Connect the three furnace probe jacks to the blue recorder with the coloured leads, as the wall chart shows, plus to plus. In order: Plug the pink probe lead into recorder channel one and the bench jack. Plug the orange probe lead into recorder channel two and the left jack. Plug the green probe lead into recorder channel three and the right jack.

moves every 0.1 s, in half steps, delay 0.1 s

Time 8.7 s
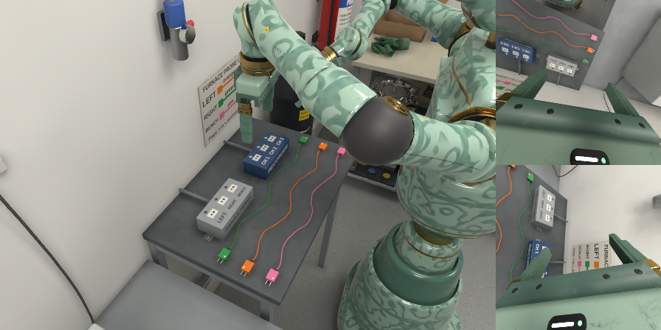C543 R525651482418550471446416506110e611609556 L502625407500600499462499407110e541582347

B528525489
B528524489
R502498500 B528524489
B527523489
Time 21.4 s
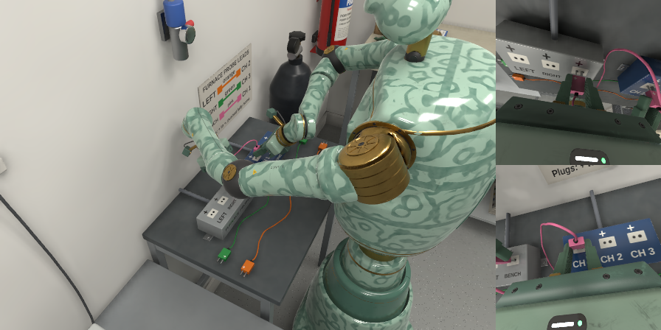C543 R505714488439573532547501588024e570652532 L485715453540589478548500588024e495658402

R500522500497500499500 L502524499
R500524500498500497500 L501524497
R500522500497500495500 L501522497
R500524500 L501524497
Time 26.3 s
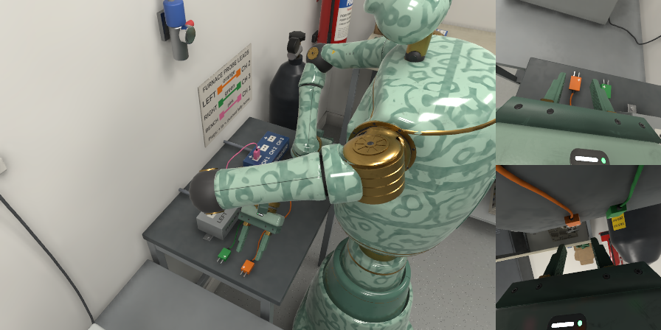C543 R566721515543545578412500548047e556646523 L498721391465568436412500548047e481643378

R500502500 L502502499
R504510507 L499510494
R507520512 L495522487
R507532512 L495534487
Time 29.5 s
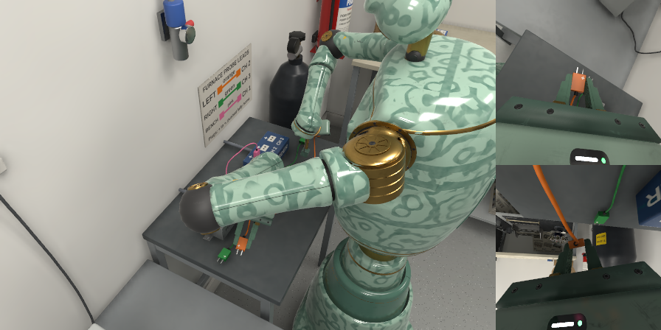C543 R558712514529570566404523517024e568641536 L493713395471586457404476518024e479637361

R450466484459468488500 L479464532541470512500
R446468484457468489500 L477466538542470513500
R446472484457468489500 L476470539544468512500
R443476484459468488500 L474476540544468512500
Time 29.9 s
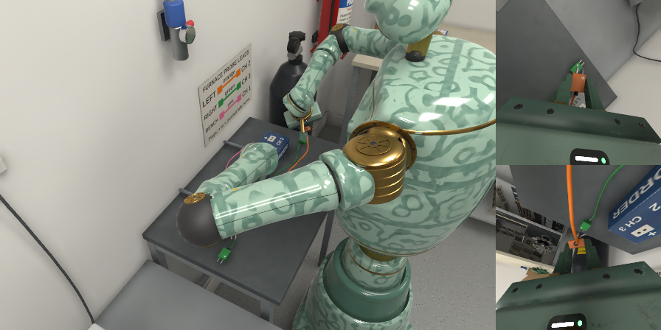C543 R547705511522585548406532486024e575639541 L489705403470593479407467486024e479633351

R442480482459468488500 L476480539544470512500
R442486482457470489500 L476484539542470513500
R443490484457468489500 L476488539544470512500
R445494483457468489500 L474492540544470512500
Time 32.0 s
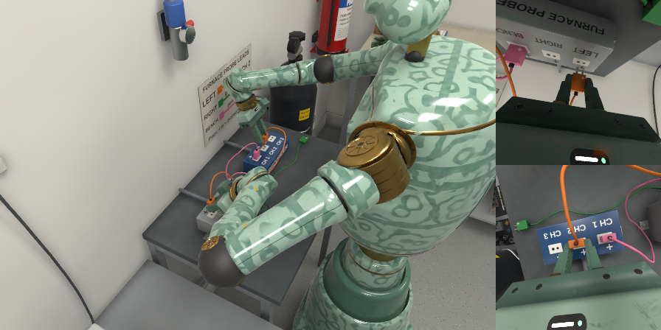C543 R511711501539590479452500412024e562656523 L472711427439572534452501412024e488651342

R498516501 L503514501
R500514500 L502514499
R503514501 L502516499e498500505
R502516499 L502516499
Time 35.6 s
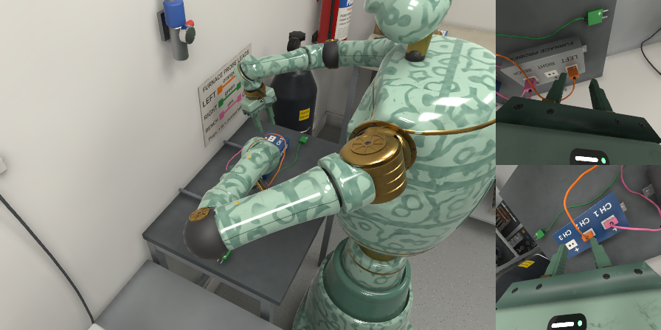C543 R514700503525597495424517437044e567648533 L481702421453588506427465442044e482641350

R528486517529532507503 L509486479451528490525
R533490518527534508500 L508490477451526490500
R535492522527534508500 L507492476451526490500
R540500523527532508500 L508498473451528490500
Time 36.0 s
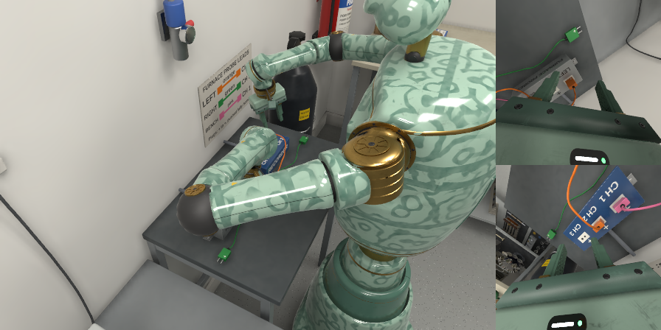C543 R519698507520598508411522459047e572643538 L482700417458590487416456468069e478635359

R544504526529532507500 L507502471451528490500
R547508527529532507500 L506506469451528490500
R550512527527534508500 L506510469452528492500
R553520530527534508500 L505516468452528492500
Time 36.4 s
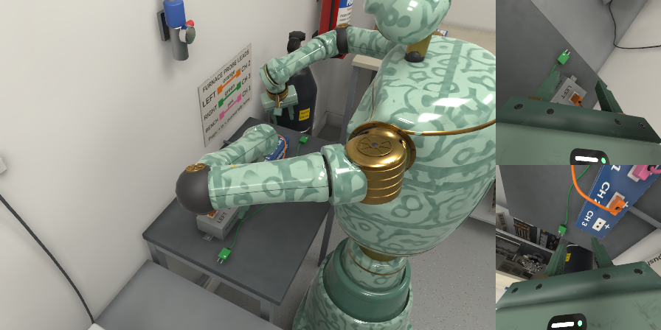C543 R528699512518595524403522486047e577639542 L483700410458584465410456502069e477631368

R553526530527532508500 L505520468452526492500
R551532529529532507500 L503528469452526492500
R550538527529534507500 L504536470452528492500
R546546525529534507500 L503544473453528490500
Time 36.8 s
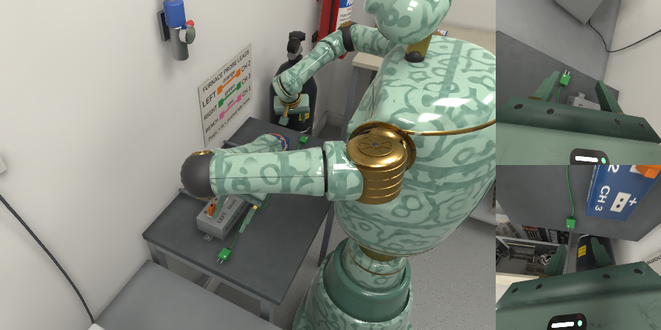C543 R541705519521589540403515518047e581638544 L484705403453568444412470538069e478631378

R539552522527532508500e505528493 L503550477456526490500
R529554516524528507500 L502552483459524493500
R520550512521524504500 L501548490467520493500e524554530
R510540506515516503500 L502538495475516496500e520544519
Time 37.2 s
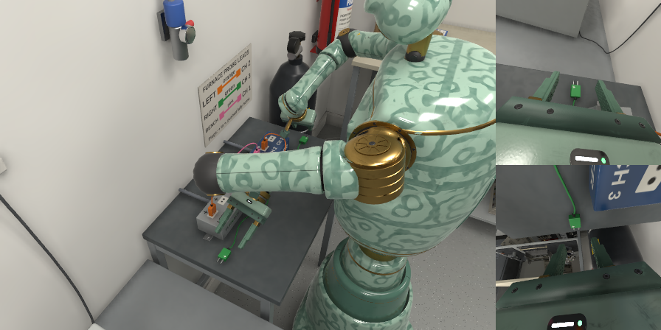C543 R548716524527582551409504541047e582643543 L484716399445551434421492560069e482640388

R504528500509510504500 L503526496485510497500
R502512499505506504500 L502512499493506499500
hold
hold
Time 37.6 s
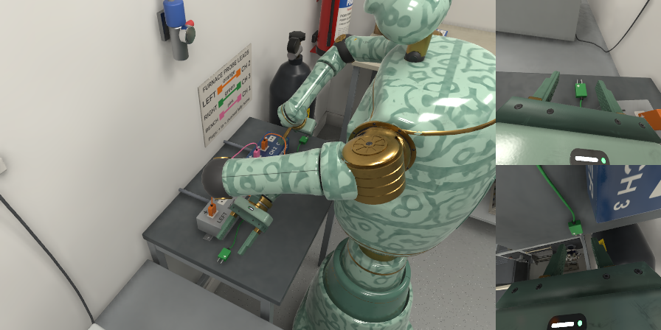C543 R549721524529579554412499548047e580647541 L484721398441545433425500566069e485647391

hold
R504510507499500498500 L495510491
R507522512 L492522486501498497500e502512487
R507534512499500498500 L492534486
R504538507 L493538492
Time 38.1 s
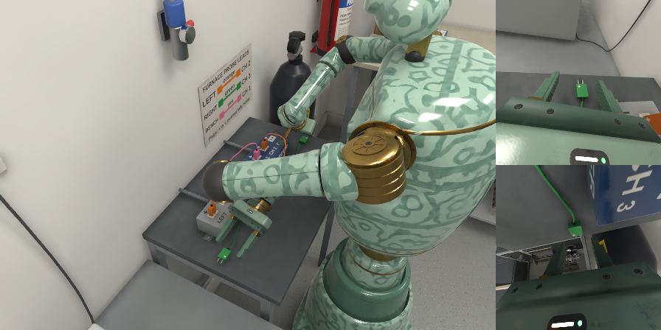C543 R549723525530579554412500548047e581649541 L484722397442545433425500566069e485649390

R502534503 L497536495
R500524500 L499526498
R502514499 L502514499
R502508499 L502506499
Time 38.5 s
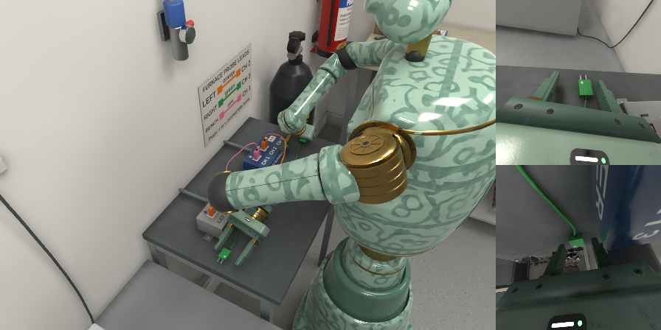C543 R550731526530579554412501548047e582653539 L482730395442546432424501565069e488655388

L501504502
L500502500
hold
R500498500500500500460 L502498499500500500460
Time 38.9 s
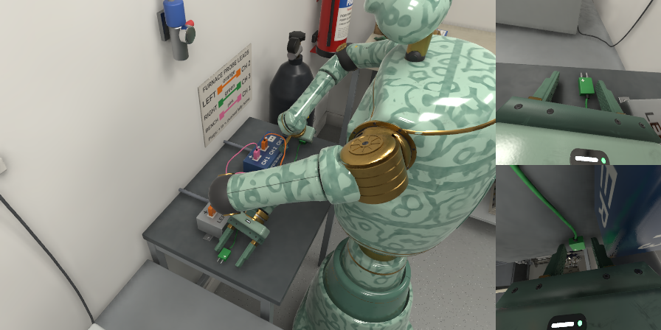C543 R550732526530579554412501548047e582654538 L483732396442546433424500565069e488656387

R500498500500500500460 L502498499500500500460
R500500500500500500460 L500498500500500500460
R502500499500500500490 L500500500500500500466
R502500499500500500490
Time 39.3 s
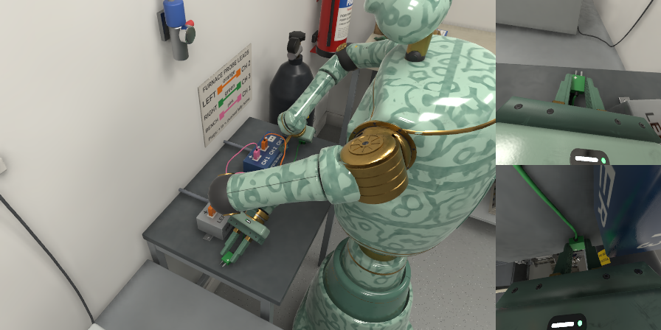C543 R550732526530579554412501548024e582653538 L483731395442546433424500565025e488656387

R500498500500500500490
hold
R500500500
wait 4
R499480498501500502500 L502480499
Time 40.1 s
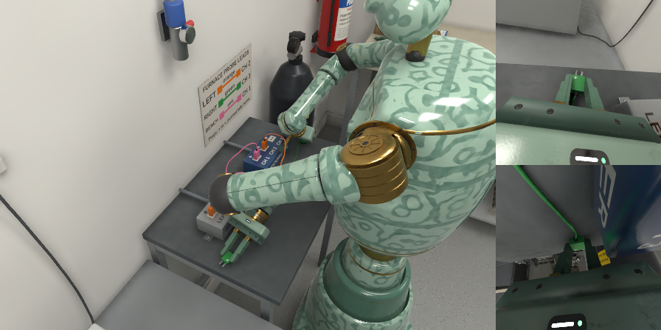C543 R550732526530579554412501548024e582653538 L483731396442546433424500565024e488656387

R499460498498502505500 L500458500
R495446496494512515500 L499432503502506492500
R492444493491520525500 L499418507504512482500e464430477
R486444492490526535500 L498414513504518470500
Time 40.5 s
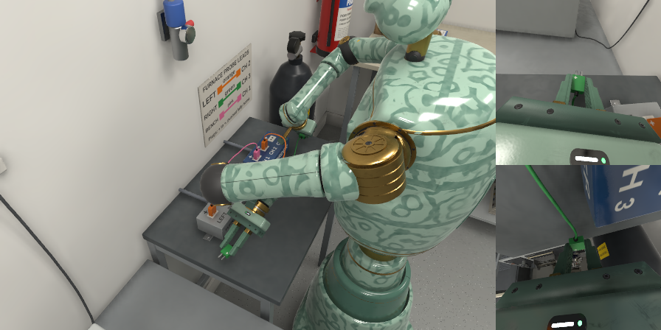C543 R549725526527581551414497551024e584649541 L483724396442548434426502567024e485648388

R483450491490528540500 L495420519505524460500e471436440
R481454490488530541500 L493430529508528457500e478446436
R478458489488530541500 L493438536508530457500e486458442
R477462488487530542500 L490446544508530457500e493476447
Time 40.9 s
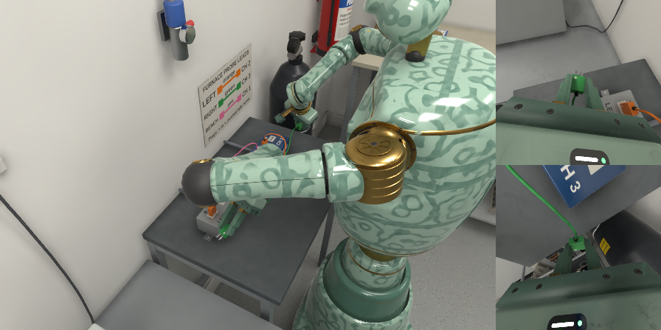C543 R545713524510592539432477570024e592642547 L482705401449569448443518580024e478635376

R474464487487530542500 L488452552510530456500
R473468485487528542500 L488458557510530456500
R472470486488528541500 L487464560510530456500
R469474485488530541500 L487470562510530456500
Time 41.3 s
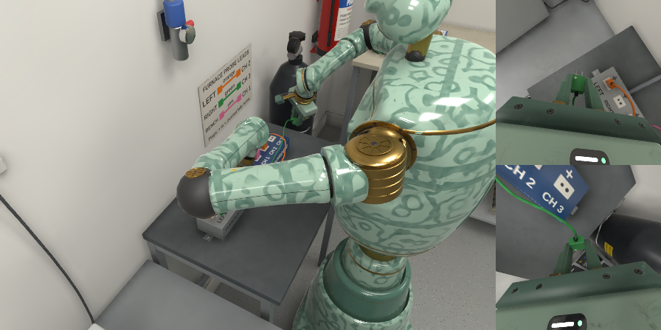C543 R540706521489595530458468585024e600640549 L480696413465586463470528591024e477632366

R469478485487530542500 L487478562509530454500
R472482486487528542500 L487486562510530456500
R472486486488528544500 L488492561511530455500
R471490484489528543500 L490500556511530455500
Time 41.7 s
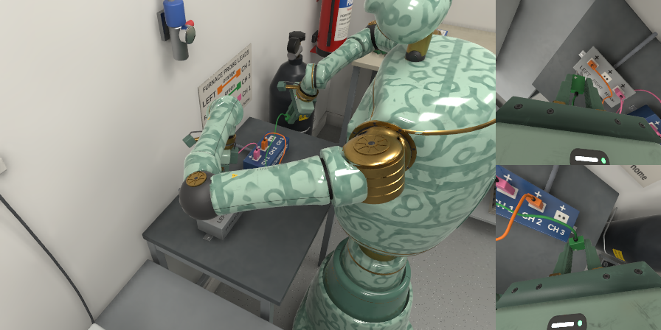C543 R533701518467591527488468594024e606640550 L477691426489596473500527596024e478635368

R472494486489530543500 L490508551510530456500
R473498488487530542500 L491516546510530456500
R474502490487528542500 L495522540511530457500
R475506489489528543500 L496538534518534471500e522554531
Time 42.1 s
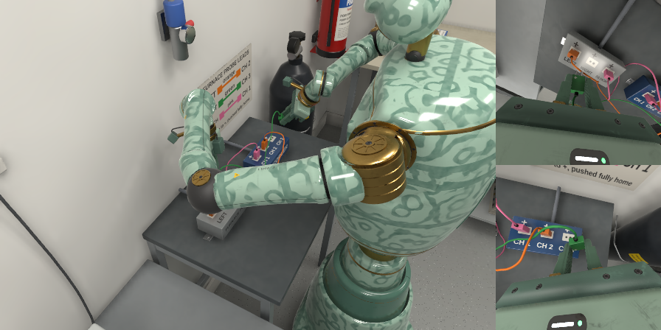C543 R527701515447580529519478596024e609645548 L475693437517596479529515595024e480641376

R476510490489528543500 L498552529524534486500
R482512492490524535500 L504564516516522491500
R485516494492518527500 L513566507503508489500
R486524496496514521500 L519554497494502485500
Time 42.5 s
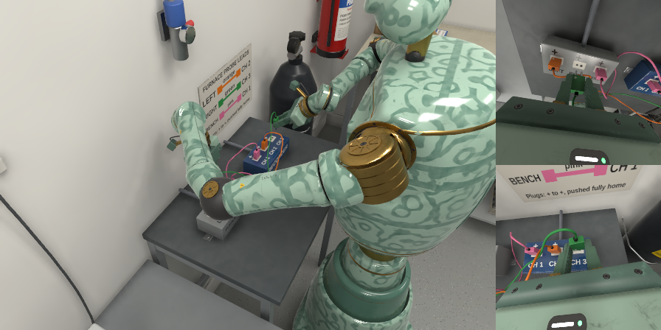C543 R522703513433565535541494591024e610653545 L475704442527595487547499588024e485652381

R487532498497510515500 L521534493490500483500
R491532496 L516518491489500483500
R496528497 L510508494490500487500
R498516501500500500500 L505502497496500493500
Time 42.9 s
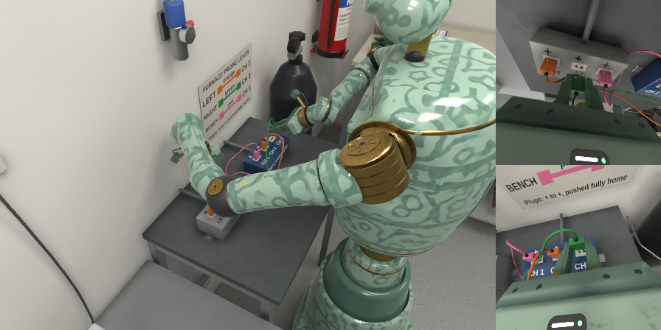C543 R520709513429560537547500588024e610659542 L478711441538590480547500588024e487655386

hold
hold
hold
hold
R500506500497502499500 L498508501498500497500
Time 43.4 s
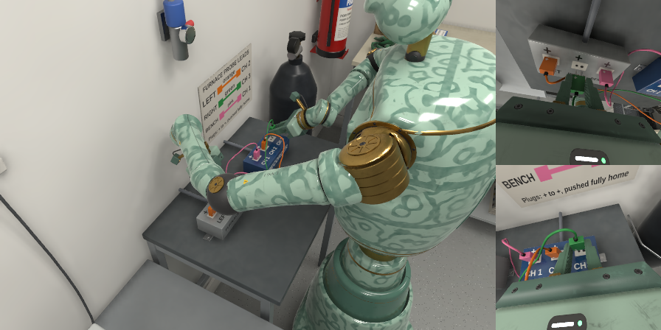C543 R519711513429560538547500588024e609660541 L478711441540589479547499588024e488655387

R500512500496502500500 L496516500497500495500
R500514500e497498502 L498516501
R501514502 L500514500
R502514499 L501514497
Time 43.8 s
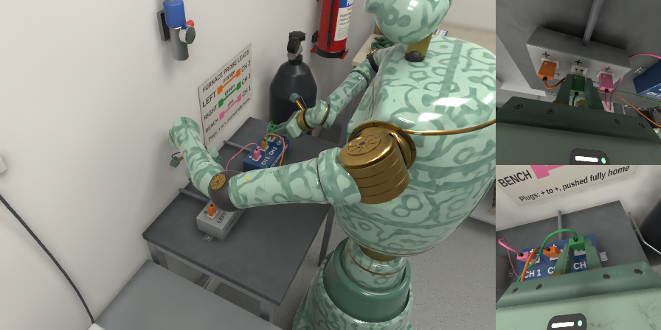C543 R519713513430561537548502588024e609660541 L478714441542588478547500588024e489656390

R501516497 L502518499
R502520499498500497500 L502522499
R500524500496500493500 L502524499
R500522500496500493500 L502524499
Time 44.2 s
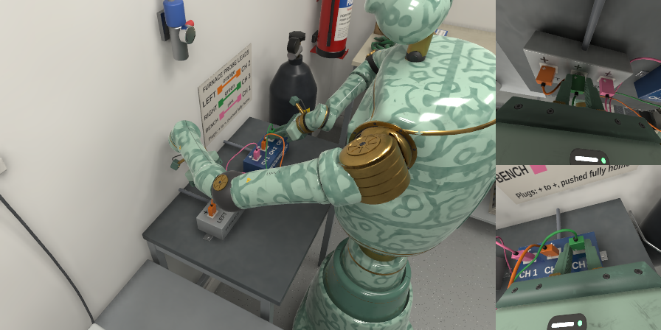C543 R519715513429560537548502588024e609661541 L478716441542588478548500588024e490657391

R500524500496500493500 L502524499
hold
R502514499
R502506499499500498500 L502508499
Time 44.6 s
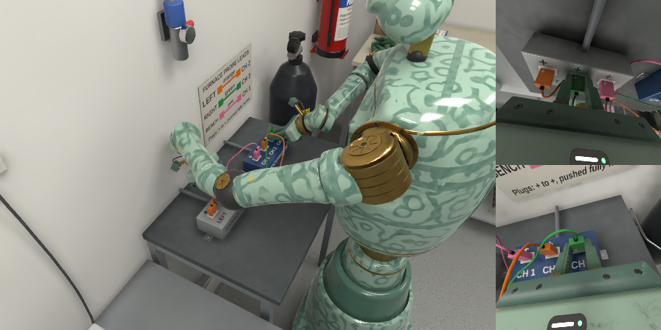C543 R519717513430561537548502588024e608661540 L478718441542588478548500588024e491657392

R502498499501500502500 L503500498
R502496499 L503498498
hold
hold
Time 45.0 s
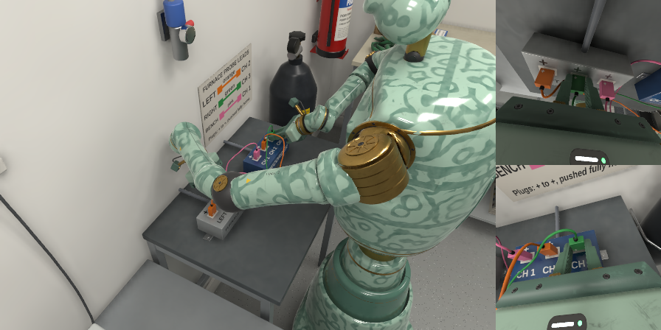C543 R519717513430561537548502588024e609662540 L478718441542588478548500588024e490658391

R502498499501500502520 L502500499499500498520
hold
L502500499
hold
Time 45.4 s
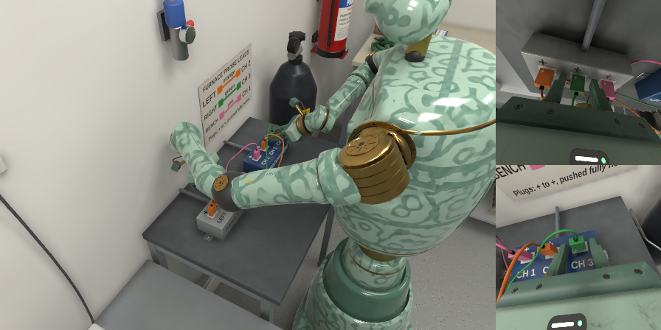C543 R519717513430560537548502588044e609662540 L478718441542588478548500588044e490658391

hold
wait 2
R510484494 L502478499
R522466490 L501452497
R533450486504498507500 L503422494
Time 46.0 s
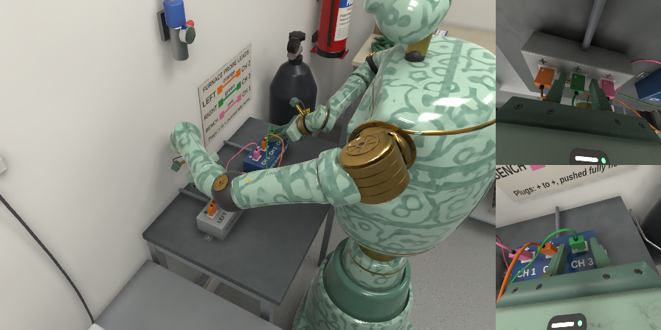C543 R520716513430560537548502588044e609661540 L478717441542588477548500588044e490657390

R542440488509498516500e533484509 L508406486
R543440495513500523500e539484508 L516400471500500500500
R540444505516500528500 L524406457e463434434
R542446518517500530500 L532414443e470432425
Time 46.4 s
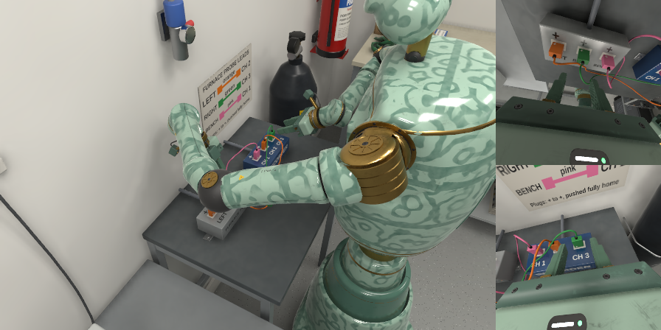C543 R528704511424552540547502588044e616658542 L480699438541588478548500588044e483648382

R544448526516500528500 L536426437
R540456530514500524500 L532442443
R531470526510500517500 L524462457
R517482518506500510500 L514480476
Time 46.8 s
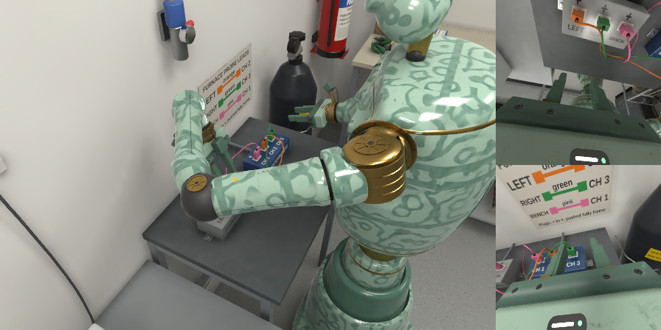C543 R537694516416531544547501588044e627652544 L486683425541589478547500588044e478636367

hold
hold
L500500500
hold
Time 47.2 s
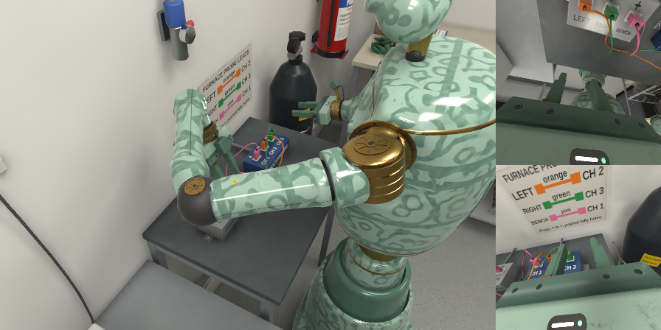C543 R539691518415527545547501588044e630649544 L488681422542588478547500588044e478634363

hold
hold
hold
hold
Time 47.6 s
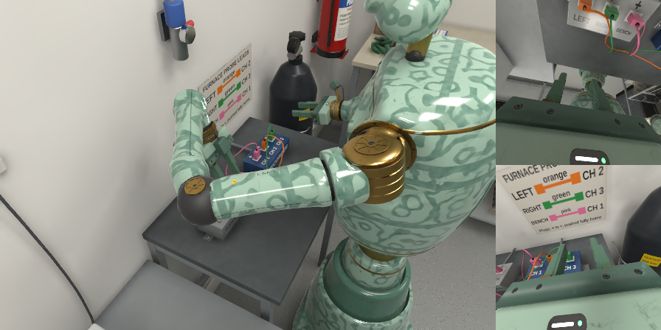C543 R539691518415526545547501588044e630649544 L488681422542588478547500588044e478634364

hold
hold
hold
hold
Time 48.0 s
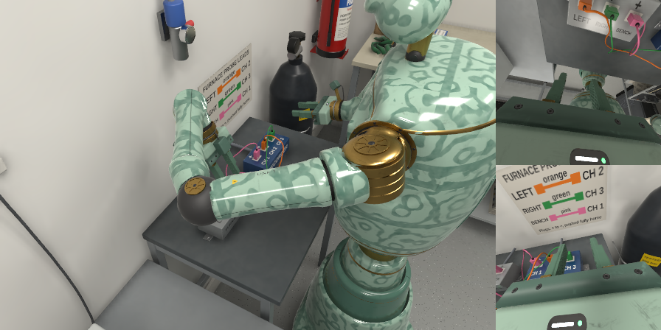C543 R539691518415526545547501588044e630649544 L488681422542588478547500588044e478634364

done
